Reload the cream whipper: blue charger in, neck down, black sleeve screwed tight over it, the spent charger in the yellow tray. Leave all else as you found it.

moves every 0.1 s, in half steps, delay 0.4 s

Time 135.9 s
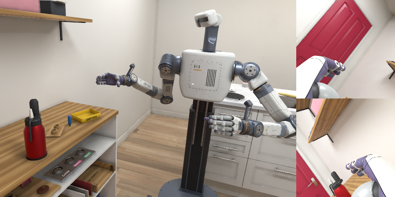C517 R449568550493511401405468504096t515488623i521606624m504606625r487607622l472604602e540609634 L565577448401500514513538591096t515512623i521394624m504394625r487393622l472396602e685603503

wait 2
Li501500500r500511501l500502501
Li502500500m501500500r500542494l502524507
Li502500500m502500500r502563467l506554496
Lr503549448l507560468
Ll505537455
Ll501510466
Ll500500486
Lr500500498l500498495
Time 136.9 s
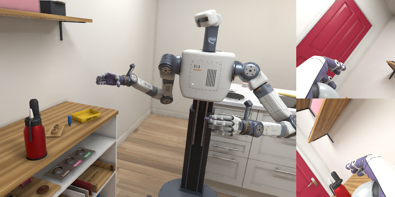C517 R449569550493511401405468504096t515488623i521606624m504606625r487607622l472604602e540609634 L565577448401500514513538591096t515512623i523395624m505394625r489451601l476439605e685603503

R494502495 Lr500499496l500499497
R486506485502500499500
R469516468504500495500 Lr500500498
R450526450507500492500
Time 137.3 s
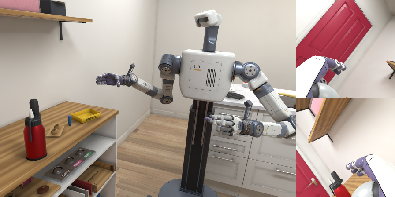C517 R449569550493511401405468504096t515488623i521606624m504606625r487607622l472604602e540609634 L565577448401500514513538591096t515512623i523394624m506394625r490460570l478462562e685603503

R429534431510500490500
R415540416510500487500
R405544406512500486500
R404546404512500486500
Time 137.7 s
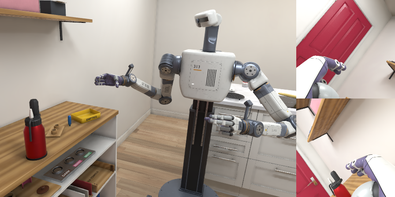C517 R447570548493512401405469503096t515488623i521606624m504606625r487607622l472604602e536610633 L565577448401499514513538591096t515512623i523394624m506394625r490460567l478461560e685603503

R404544404513500488500
R404546404514502485500
R401546404514502485500
R403548403514500485500
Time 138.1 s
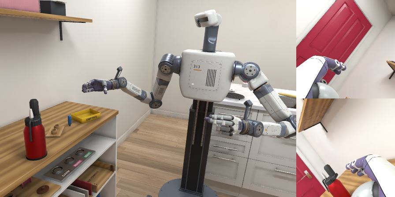C517 R429579530495520402402478500096t515488623i521606624m504606625r487607622l472604602e511616618 L565577448401500514513538591096t515512623i523394624m506394625r490460567l478461560e685603503

R404546404513500488500
R404546404513500488500
R409544411513502488500
R422538421512502489500
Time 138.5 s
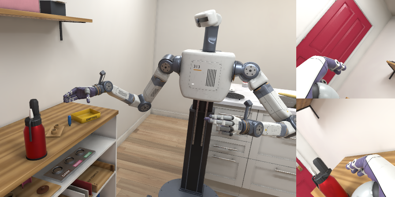C517 R410588512498528404401487499096t515488623i521606624m504606625r487607622l472604602e492615602 L565577448401500514513538591096t515512623i523394624m506394625r490460567l478461560e685603503

R440530440508502491500
R459520458505502494500
R477512479
R491504492
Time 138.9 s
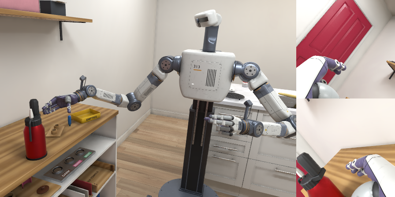C517 R394596496501535406400495497096t515488623i521606624m504606625r487607622l472604602e480609590 L565577448401500514513538591096t515512623i523394624m506394625r490460567l478461560e685603503

R499502498
R502500499500500500500
hold
R500502497t500501500r500497500l500498501 L500500500499500498500t500494501i500509501m500507500
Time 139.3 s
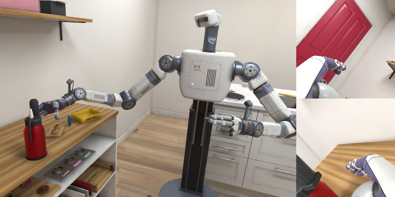C517 R385600487502539408400500498096t515488623i521606624m504606625r487607622l472604602e473604580 L565577448401500514513538591096t515512623i523394624m506394625r490460567l478461560e685603503

R500504490t500512503i500494502m500497500 L502496499495498494500t500488501i500515501m500512500
R503510478t500503501i500497501 L504492495490496487500t500487501i501513500m500512500
R505520456m500497500 L506486488484492475500t500487500i501511500m500512500
R508528437t500496499 L506480485475490463500t500487500i500512500m500512500
R508532424 L509474481469488451500t500487500i500511500m500512500
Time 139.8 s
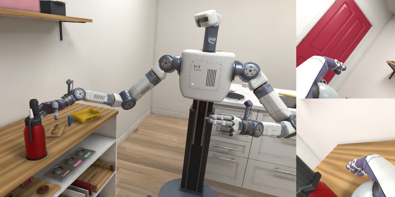C517 R385600487502539408400500498096t515488623i521606624m504606625r487606622l472604603e473604580 L565577448401500514513538591096t515511623i523397625m506396625r490460567l478461560e685603503

R509534421 L509468478463490443500t500495500i500505500m500510500
R505532426 L509466476459496438500t500497500i500503500m500505500
R502528436 L509466476457500435500t500497500m501503500
R500522450 L511468474457506435500t500501500i500501500m500501500
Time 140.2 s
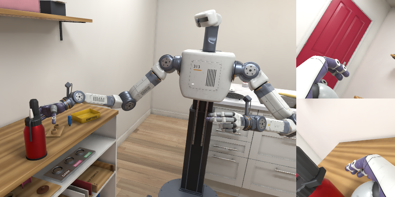C517 R385604479502539408400500498095t515492624i521601626m504603625r488604622l472602603e473604574 L566575447402516509515545588064t515493624i524415625m506412625r490460567l478461560e687600500

R501516462t500508500i500496500m500493500r500493500l500497502 L511470477458512437500t500491499i500505499m500506499r500500498l501500499
R501510474t500512500i500491500m500488500r500488500l500493503 L509468476459518438500t500498500i500501500m500501500r500500499l501500500
R501508482t500512500i500496500m500488500r500488500 L508470477460524440500t501489499i499505500m500504499r500500498l500500499
Rt500511500i500506498m500488500r500488500l501494503 L507470475460532440500t500502500i500498500m500497500r500500501l500500501
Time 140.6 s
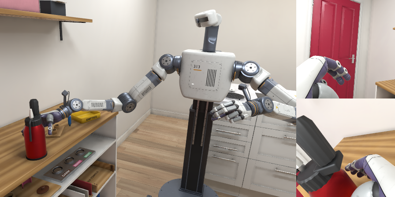C517 R387610464502539408400500498096t515491624i521601626m504603625r488604622l472602603e474601560 L568570441419558494537559572048t515486624i524422625m506422625r490460567l478461560e693574484

Rt500510501i500501501m500499500r500499500l500498501 L507472475461536444500i500498500l500500501
Rt501530499i500487503m500494500r500499500 L507472475461542447500
Rt503548492i499473503m500489499r500498500 L508476477462544449500
Rt503550489i499473502m500487499r500493500 L508478477463548450500l500500499
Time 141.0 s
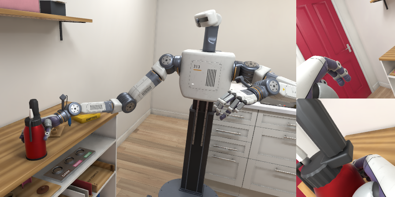C517 R387612459502539408400500498077t515501624i521594626m504592625r488593622l472596606e474600556 L571566436443581484564556553040t515481624i524425625m506425625r490460565l479461559e692558478

Rt503551487i499473500m500484498r501491500l500498501 L508478477464552455500
Ri500476500 L509478478465556459500
Ri500478500r500490500 L511478477466560461500
R498498501i500481500 L511480477468562464500
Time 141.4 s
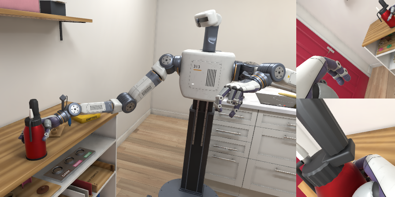C517 R387612459502539408400500498073t515505625i521596627m504592625r487593621l472594607e474600556 L574561431472592471593533515045t515483624i524423625m506422625r490460566l479461560e683546470

R498494501 L511480477469564468500
R498486501 L512480479470564470500
R498478501 L513482480473564473500
R500470500 L512484483476558478500
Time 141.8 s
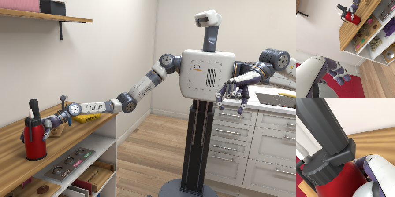C517 R387612459502539408400500498070t516506625i521591627m504592625r488592621l472592608e474600556 L576557426483590460597509479045t515483624i524423625m506422625r490460566l479461559e677543467

R500468500 L512488486481548484500
R501472502 L510490490486534488500
R500478503t503548488m501483498 L507492492491522492500
L503496498
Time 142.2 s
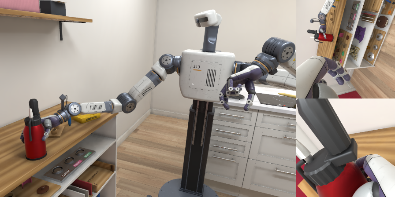C517 R387612459502540408400500498070t515507625i520591626m503592625r487593621l472592608e474600556 L577553422481584450579483441045t515483624i524423625m506422625r490460566l479461559e669539464

hold
L504500502500500500500
hold
hold
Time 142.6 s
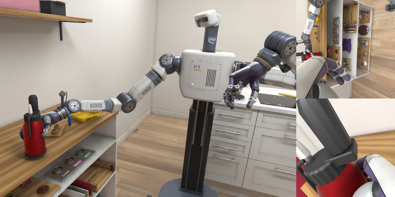C517 R387607458502539408400500498070t515507625i520591626m503592625r487593621l472592608e474600556 L579551419475581447559470425045t515483624i524423625m506422625r490460566l479461559e665537462

hold
hold
R504494502t502548489i501482501r501490500
L504500502
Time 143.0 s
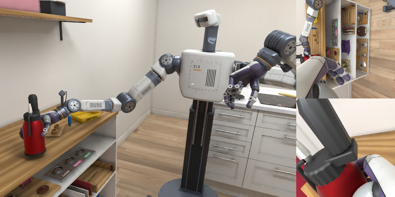C517 R386607459502539408400500498070t515507625i520591626m504592625r487593621l472592608e474600556 L579551419474581447558469424045t515483624i524423625m506422625r490460566l479461559e664537462

hold
hold
Rt503549488i501481501
hold
R503496508
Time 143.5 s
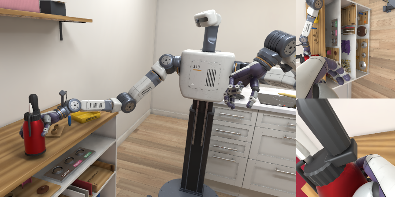C517 R387607459502539408400500498070t514507625i520592626m504592625r487593621l472592608e474600556 L579551419475581447558469424045t515483624i524423625m506422625r490460566l479461559e665537462

R506494515502502499500
R513494528502506499500
R519494543500510500500
R528496561501514502500
R534496577501518502500t503548489r501489501
R538494589500522500500
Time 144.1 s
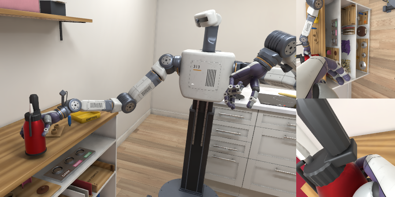C517 R387607460501539408400501499070t514507625i520592626m504592625r487593621l472592608e475602558 L579551419475581447558469424045t515483624i524423625m506422625r490460566l479461559e665537462

R540496595500522500500t504546489i500482501
R541496596502522499500t504548488i500481501r500490500
R543496595502522499500
R542496593502524499500
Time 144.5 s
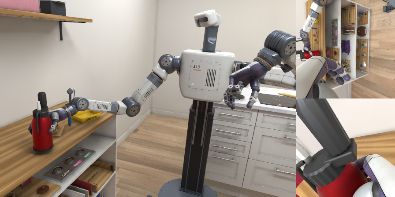C517 R391607470493540409400500508070t514507625i521592626m504592625r487593621l472592608e482610563 L579551419474581447558469424045t515483624i524423625m506422625r490460566l479461559e665537462

R541496592501522502500e569532533
R536498583501520502500e560526530
R531496569500516500500t504547489i501482501e549518526 Le504494502
R523498551502512499500e534512519
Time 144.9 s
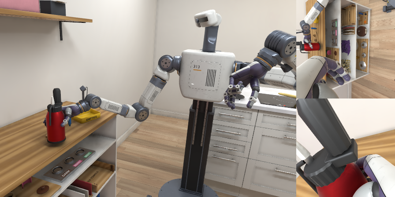C517 R399607489479540411403501523071t514507624i520592626m504592625r487593622l472592608e496620570 L579551419474581447558469424045t515483624i524423625m506422625r490460566l479461559e665537462

R517496532502508499500t504546490m500483498e518506521
R510498517e506502518
Re501500512
hold
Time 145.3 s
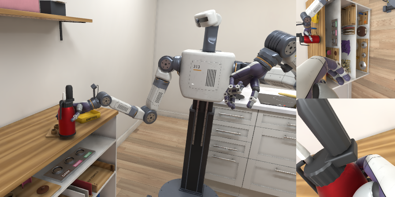C517 R405607505467540415407501537071t514507624i520592626m504593625r487594621l472592608e508625576 L579551419474581447558469424045t515483624i524423625m506422625r490460566l479461559e665537462

hold
Rt505548488i501481501m500482498
hold
hold
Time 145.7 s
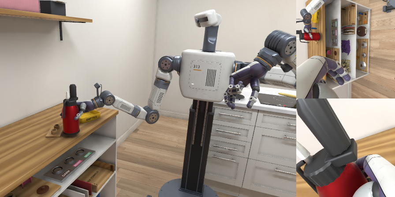C517 R407607510464541416408501540071t514507625i520592626m504592625r487593621l472592608e511626579 L579551419474581447558469424045t515483624i524423625m506422625r490460566l479461559e665536462

R502496499
R504496495t504547489i501482501m501483498 B500500498
R509496488500498500500 B500499496
R512496483t504546490 B500499493
R513496478500496500500 B500498491
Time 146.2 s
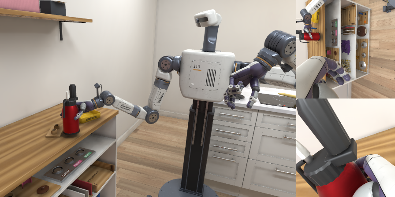C517 R407607510464541416408501540070t515507625i520592626m503592625r487593621l472592608e511626579 L579551419475581447558469424045t515483624i524423625m506422625r490460566l479461559e665536462

R515496474501496502500 B500498489
R518496467501494502500 B500497488
R521496462500494500500 B500497486
R525496457500494500500 B500497484
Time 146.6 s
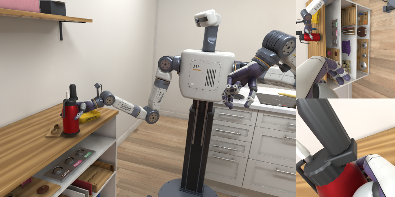C517 R407607510464541416408501540071t515507625i520592626m504592625r487593621l472592608e511626578 L576551420474581448557469424045t515483624i524423625m506422625r490460566l479461559e663536461

R527498453500492500500 B500497482
R529496449500492500500 B500496481
R531496445500490500500 B501496479
R532496442502490499500e506500478 B501495478
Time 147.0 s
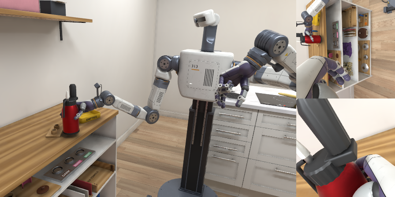C517 R407607510464541416408501540071t515507625i520592626m504592625r487593621l472592608e511626578 L570551421472581449554469422045t515483624i524423625m506422625r490460566l479461559e659536460

R534498438502490499500e506500478 B500495477
R535496437500490500500e508500474 B500495476
R538496437500490500500e511500472 B501495475
R538494434501490502500e511498472 B501495475
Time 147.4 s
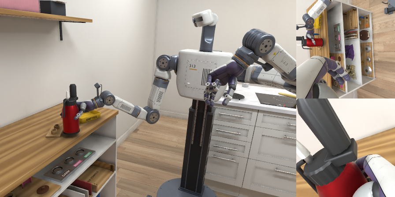C517 R407607510464541416408501540071t515507625i520592626m504592625r487593621l472592608e511626578 L559551423469581450549469419045t515483624i524423625m506422625r490460566l479461559e651536457

R539494431500490500500 B501495475
R540498433500490500500 B501495474
R540496433500488500500 B501495474
R540496433500488500500t502546489 B501495474
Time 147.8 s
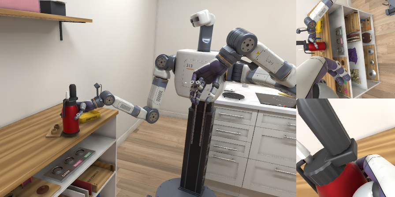C517 R407607510463541416408501540071t515507625i520592626m504592625r487593621l472592608e510626579 L545551426465581453543469415045t515483624i524423625m506422625r490460566l479461559e637536453

R537494435500490500500 B501495475
R538494437500490500500 B501494475
R536496438501490502500 B502495476
R534498442500490500500e509498481 B502495477
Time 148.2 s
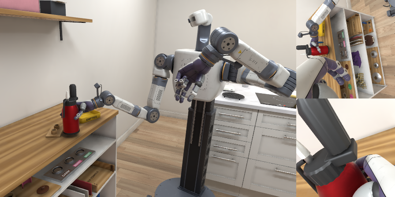C517 R407607511464541416408501540071t515507625i520592626m504592625r487593621l472592608e511625579 L532551430462581456537469412045t515483624i524423625m506422625r490460566l479461559e626536450

R533496443500490500500e507496482 B501496479
R533494448500492500500e509496481 B501496480
R531494452500492500500t504545490i501483501 B501496481
R528498454500492500500 B501496482
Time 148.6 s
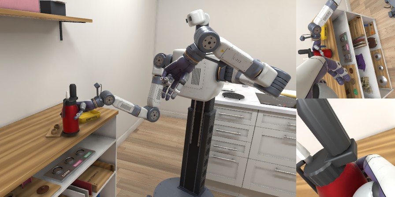C517 R406607511463541416409501541071t514507624i520592626m504592625r487593621l472592608e511624579 L520551435459581458531469410045t515483624i524423625m506422625r490460566l479461559e615536448

R523498461500494500500 B502497484
R523496463500494500500 B502497486
R521494467 B501497488
R518494477501496502500 B500498490
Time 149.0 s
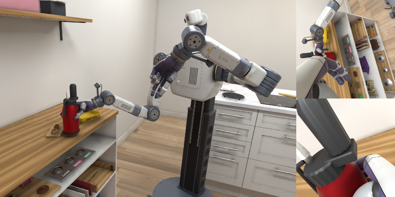C517 R406607511463541416409501541071t514507624i520592626m504592625r487593621l472592608e511623580 L510551439457581461526469408045t515483624i524423625m506422625r490460566l479461559e606536447

R514496482500496500500 B500499492
R512496486 B501499494
R507496490502498499500 B501499496
R504496495
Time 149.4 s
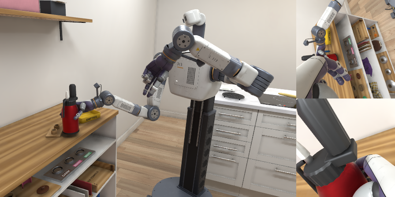C517 R406607511463541417409501541071t514507625i520592626m504592625r487593621l472592608e512623580 L504551442455581462522469408045t515483624i524423625m506422625r490460566l479461559e600536447

hold
hold
hold
hold
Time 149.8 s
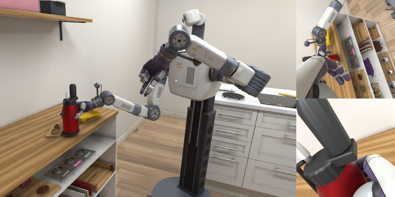C517 R406607511463541417409501541071t514507625i520592626m504592625r487593621l472592608e512622580 L502551443455581463521469407045t515483624i524423625m506422625r490460566l479461559e598536447

R500498500
hold
hold
hold
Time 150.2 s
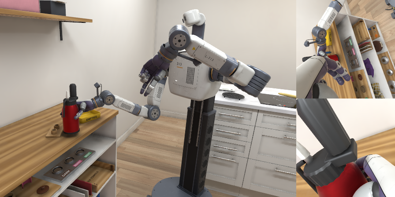C517 R407606511463541417409501541071t514507625i520592626m504592625r487593621l472592608e512622580 L502551443455581463521469407045t515483624i524423625m506422625r490460566l479461559e598536447

R505496496 B500500499
R509496486500498500500 B500499495
R517496472500496500500 B501498490
R519496469500494500500 B502497487
R519498471 B501497488
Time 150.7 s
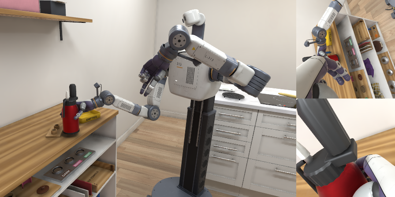C517 R406607511463541417409501541071t514507625i520592626m504592625r487593621l472592608e512622580 L502551443455581463521469407045t515483624i524423625m506422625r490460566l479461559e598536447

R511498482 B500498492
R508494494500498500500
hold
hold
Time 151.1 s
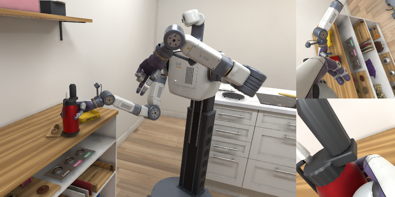C517 R406607511463541417409501541071t514507625i520592626m504592625r487593621l472592608e512622580 L497551446454581464519469407045t515483624i524423625m506422625r490460566l479461559e594536446

Rt505545490m500483499r501489501
hold
hold
Rt504546489m500483498r501491500
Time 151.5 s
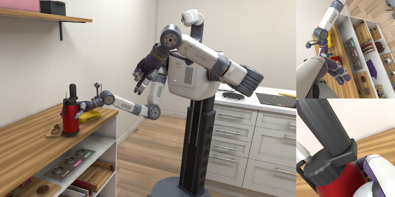C517 R407607511463541416409501541071t514507625i520592626m504592625r487593621l472592608e512622580 L496551446454581464518469407045t515483624i524423625m506422625r490460566l479461559e592536447

hold
hold
hold
Re495502506
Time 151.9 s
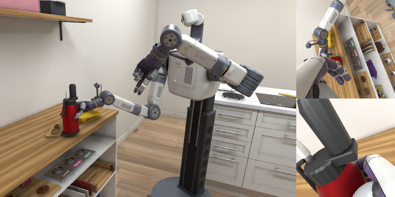C517 R406607511463541416409501541071t516507625i520592626m504592625r487593622l472592608e512622580 L496551447454581464518469407045t515483624i524423625m506422625r490460566l479461559e592536447

Rt503545490e475506533
Re451510561
Re434508579
Re428500581
Re424490579
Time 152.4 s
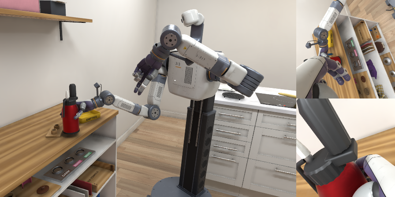C517 R406607511463541416409501541071t516507625i520592626m504592625r488593622l472592608e512622580 L496551447454581464518469407045t515483624i524423625m506422625r490460566l479461559e592536447

Re422482576
Re419474572
Re418466568
R501496502e419458562
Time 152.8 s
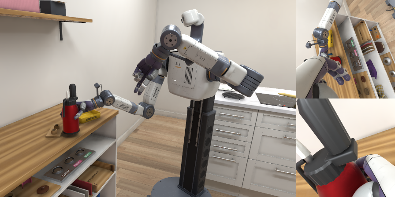C517 R406607511463541417409501541071t516507625i520592626m504592625r488593622l472592608e498622597 L496551447454581464518469407045t515483624i524423625m506422625r490460566l479461559e592536447

Re420450557
Re423444550
Re427438542
Rt502545490e429434535
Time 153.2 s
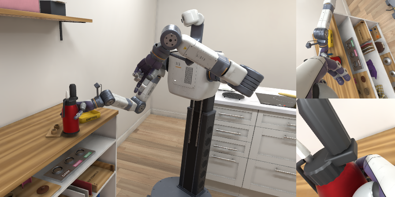C517 R407607511463541417409501541071t516507625i520592626m504592625r488593622l472592608e487619607 L496551447453581464518469407045t515483624i524423625m506422625r490460566l479461559e592536447

Re434432529
Re438428524
Re445430516
Re463452510
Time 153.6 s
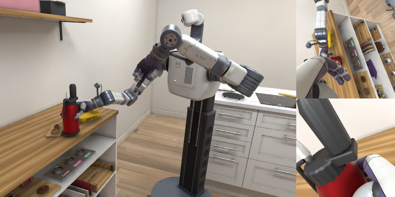C517 R407607511463541416409501541071t516507625i520592626m504592625r488593622l472592608e472608617 L496551447454581464518469407045t515483624i524423625m506422625r490460566l479461559e592536447

hold
hold
hold
hold
